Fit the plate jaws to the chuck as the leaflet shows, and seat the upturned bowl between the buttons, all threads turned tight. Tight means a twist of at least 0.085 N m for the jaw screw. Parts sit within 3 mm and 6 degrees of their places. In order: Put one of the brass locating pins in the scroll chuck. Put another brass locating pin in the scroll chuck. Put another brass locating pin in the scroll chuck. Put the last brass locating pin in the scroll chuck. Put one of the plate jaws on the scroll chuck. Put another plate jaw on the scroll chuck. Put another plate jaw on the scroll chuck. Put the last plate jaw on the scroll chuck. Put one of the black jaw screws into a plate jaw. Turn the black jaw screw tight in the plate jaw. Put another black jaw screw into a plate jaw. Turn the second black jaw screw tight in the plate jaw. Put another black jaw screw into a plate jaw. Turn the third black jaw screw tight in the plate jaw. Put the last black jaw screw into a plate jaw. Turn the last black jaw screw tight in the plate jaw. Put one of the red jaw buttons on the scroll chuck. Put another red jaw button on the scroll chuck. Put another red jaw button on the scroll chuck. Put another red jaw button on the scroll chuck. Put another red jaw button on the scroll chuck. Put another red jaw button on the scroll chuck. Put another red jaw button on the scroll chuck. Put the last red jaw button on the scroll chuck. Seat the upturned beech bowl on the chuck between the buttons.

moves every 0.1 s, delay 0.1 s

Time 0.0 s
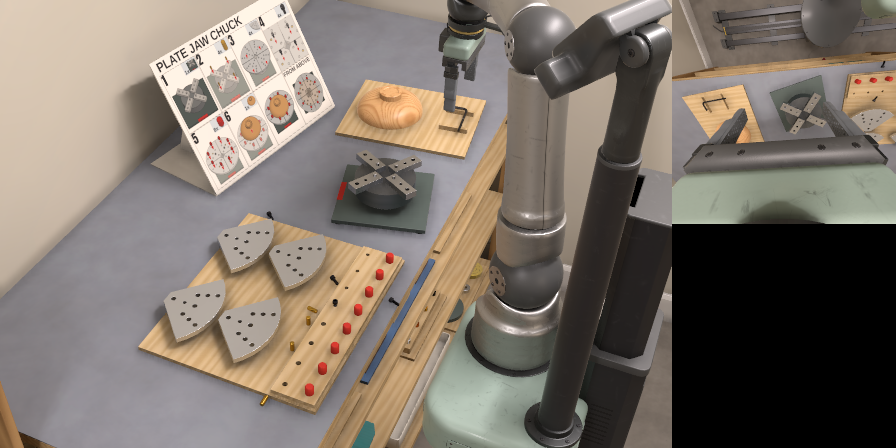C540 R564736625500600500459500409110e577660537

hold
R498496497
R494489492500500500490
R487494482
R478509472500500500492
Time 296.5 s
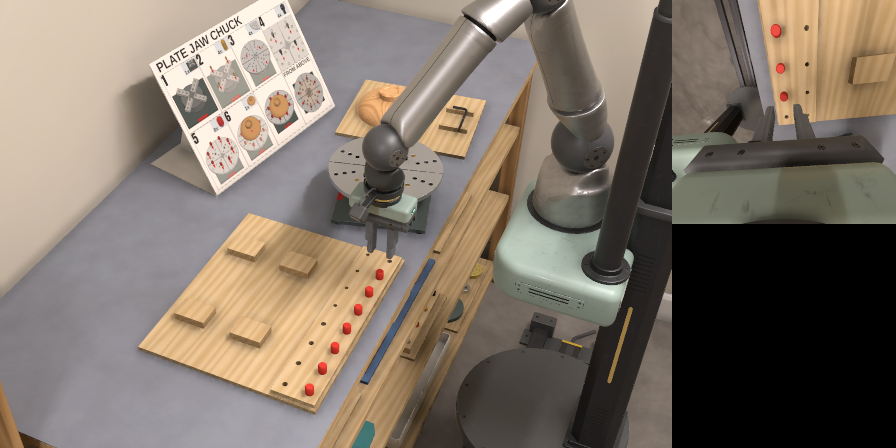C540 R525784561501600500410500544027e584667597

R500513500
hold
hold
hold
hold
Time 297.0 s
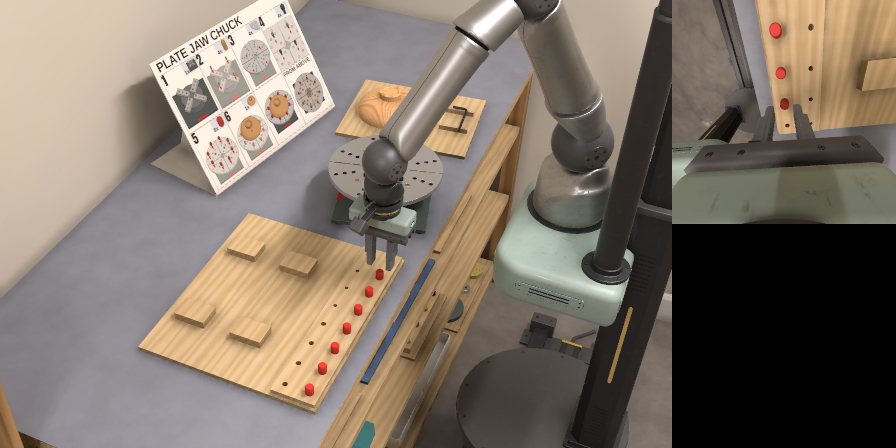C540 R525788561500600500410500544027e582668596

R500507501
R500515501
R499516501
R500513501
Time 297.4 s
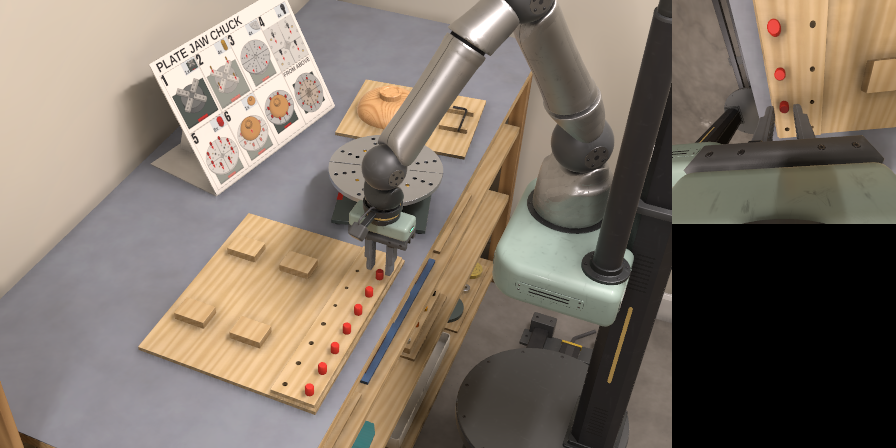C540 R525793562500600500410500544027e579670595

R501508500
hold
hold
R500500501500500500473
hold
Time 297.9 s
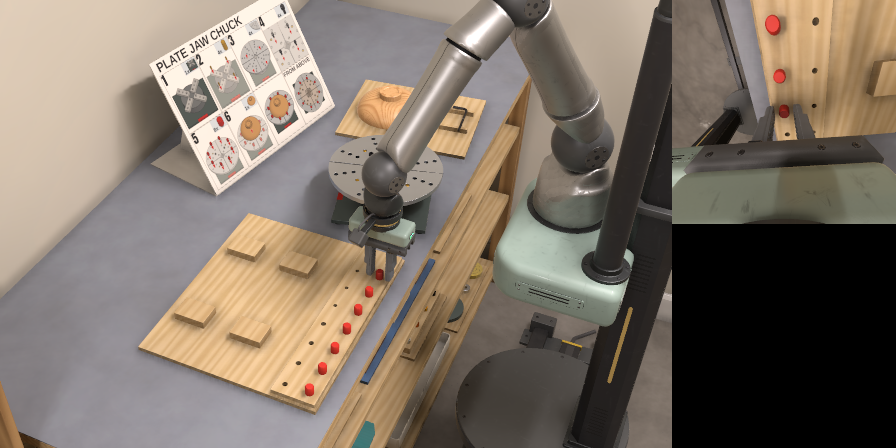C540 R525795562500600500410500543027e578670594

hold
hold
hold
hold
hold
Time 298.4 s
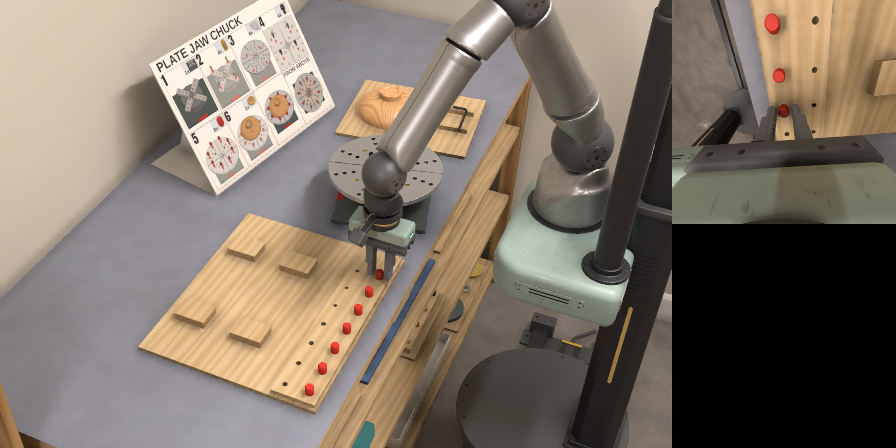C540 R525795562500600500410500544014e578670594

hold
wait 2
R500488500
R500476500
R500463500
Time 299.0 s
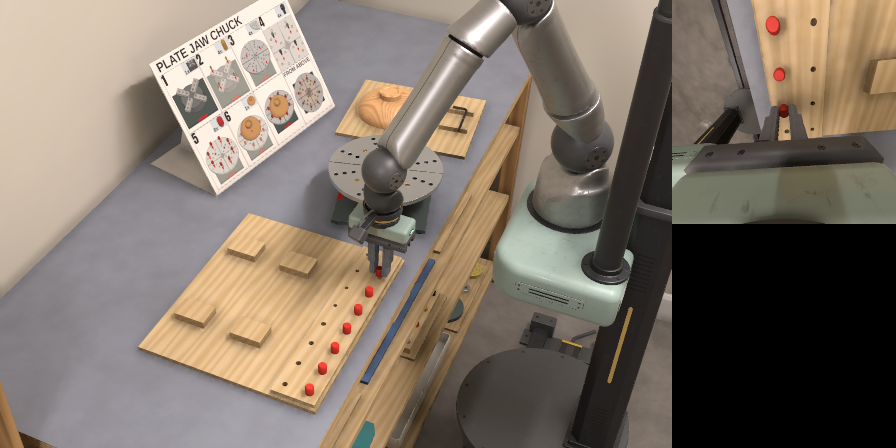C540 R525791562500600500410500544014e580669595

R500456501
R503454508
R506460518
R511475531
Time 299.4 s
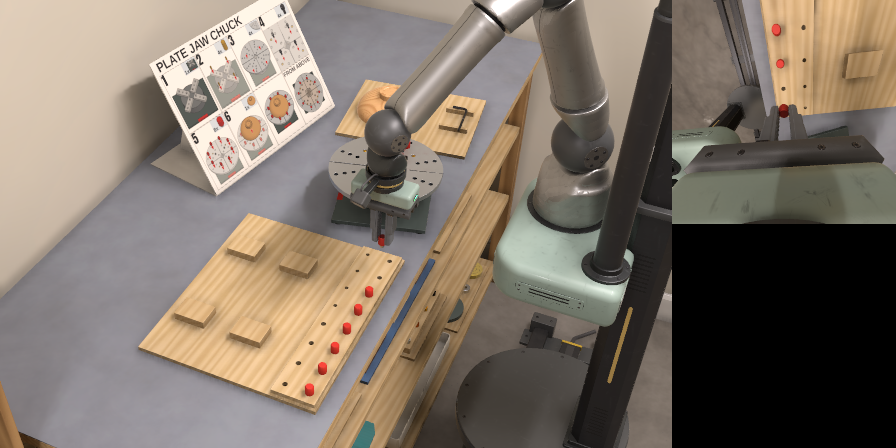C540 R526772564500600500410500543014e591664599

R516490542
R518497547
R517499547
R517500547
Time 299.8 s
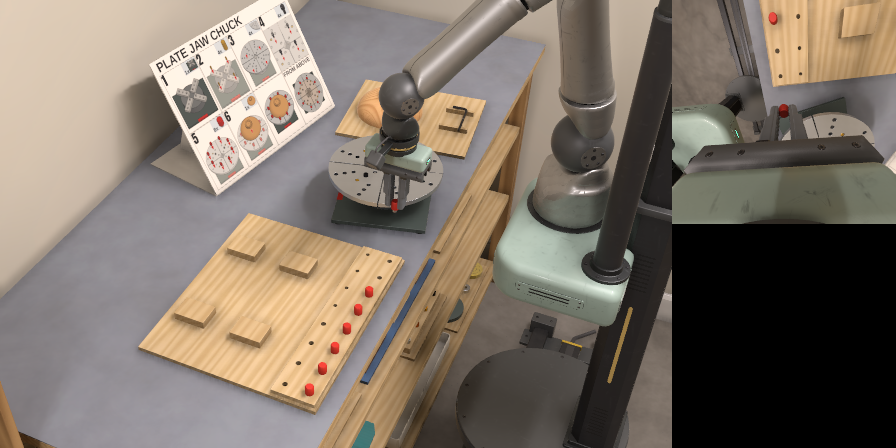C540 R533768583500600499410500543014e604660606

R518499546
R518499546
R517499547
R517499548
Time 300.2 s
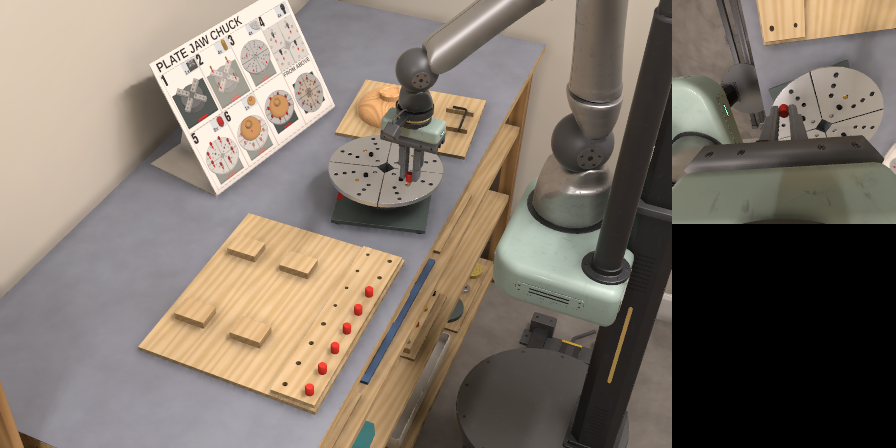C540 R541767603500600499410500543014e615658610

R518500547
R518502546
R516505542
R510511527
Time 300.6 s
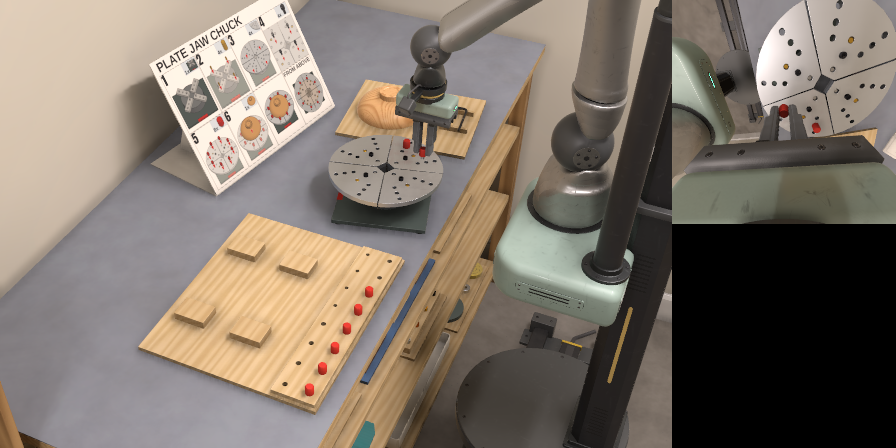C540 R550768626500600499410500543014e623658612

R504516512
R501512504
hold
hold
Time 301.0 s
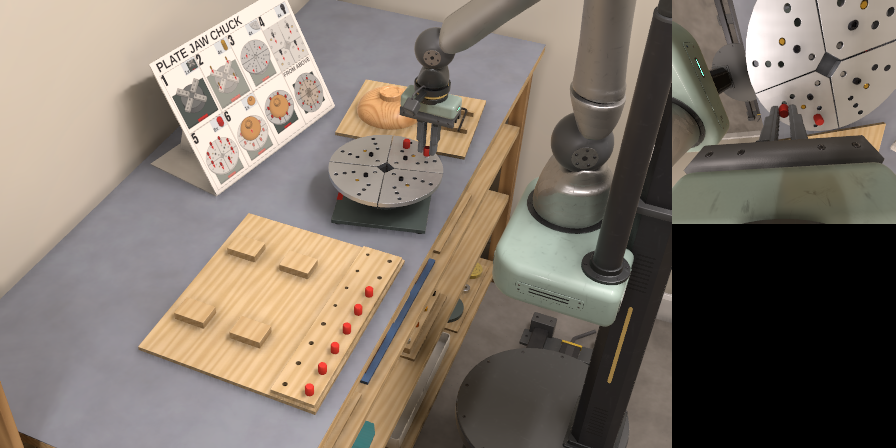C540 R551773629500600500410500543014e620658612

hold
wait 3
R500506500
R500512500
R500512500
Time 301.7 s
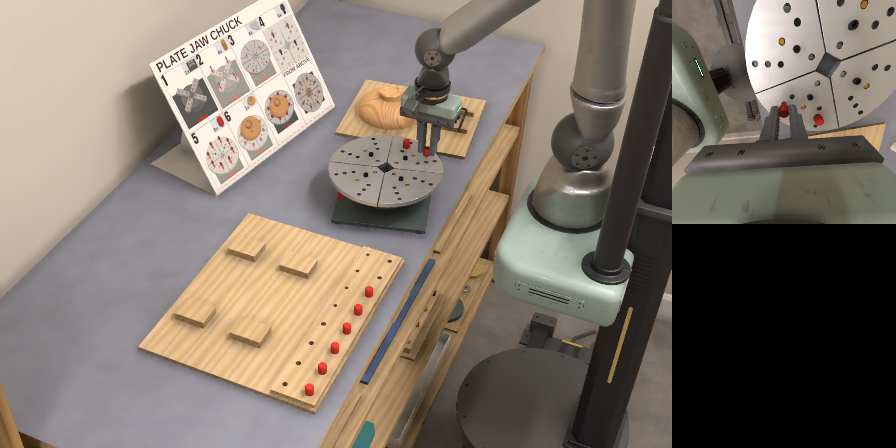C540 R551774629500600500410500543014e619658612

R500509500
R500507500
hold
hold
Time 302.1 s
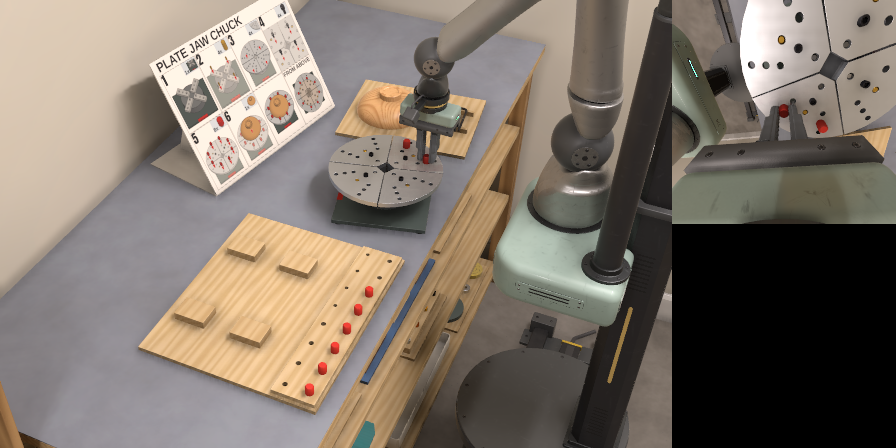C540 R551778629500600500410500543014e616658613

R500501500500501500510
hold
R500501500500500500500
hold
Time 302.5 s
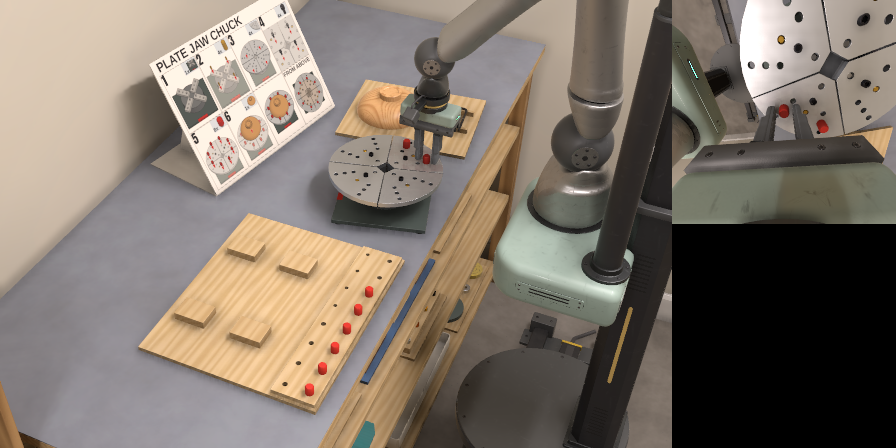C540 R551778629500600500410500544024e616658613

hold
hold
R499488499
R497478495
R492480479
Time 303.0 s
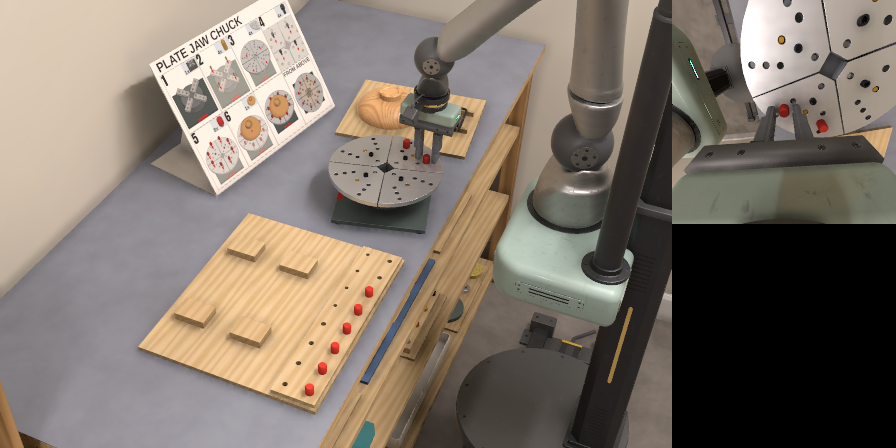C540 R551776629500600500410500544024e617658612

R486489463
R483496454
R482501452
R481502451
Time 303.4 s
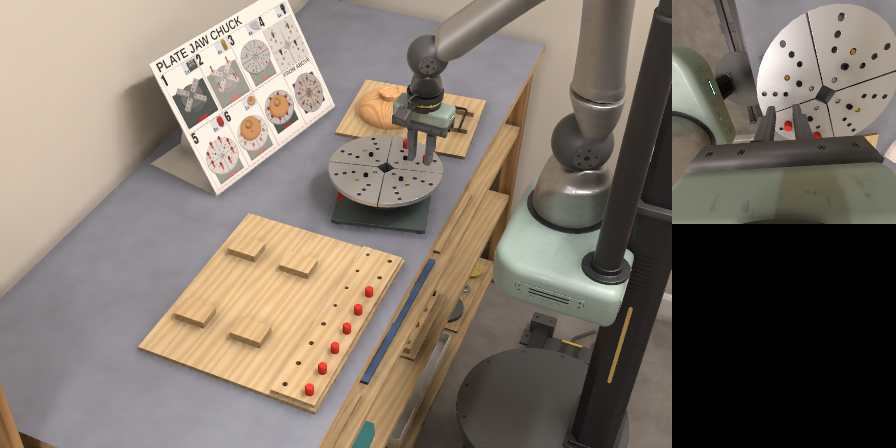C540 R545770615500600500410500544024e618658611

R481502451500500500503
R482502452
R482503452
R482503451
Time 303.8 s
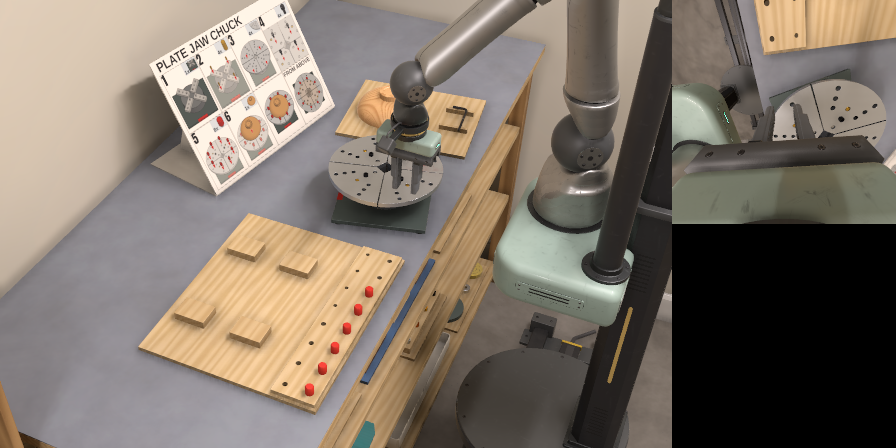C540 R536771591501600501410500544027e605660607

R481502451
R481502452
R482502452
R482503451
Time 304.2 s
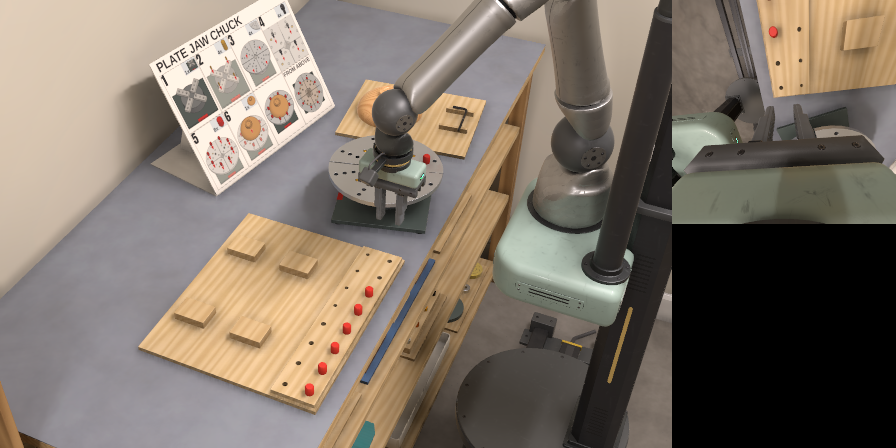C540 R528772569501600501410500544027e593663601

R482507454
R486521465
R491534477
R496533489
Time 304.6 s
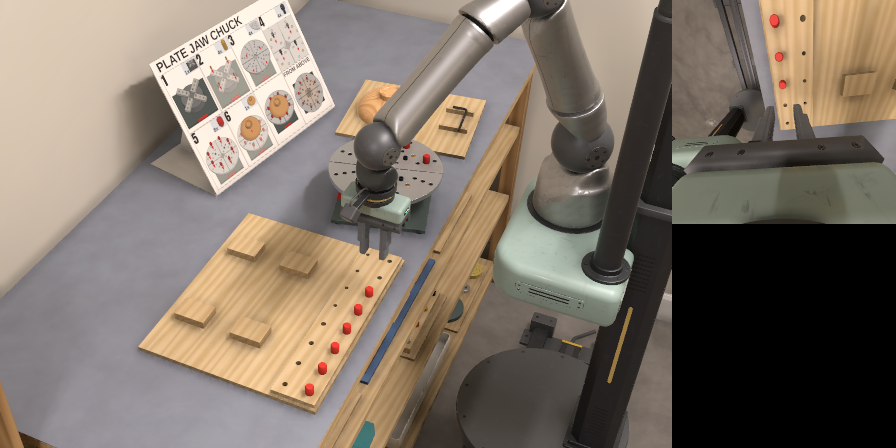C540 R521777553501600501410500544027e583668595

R499525496
R500513500
hold
R500500501
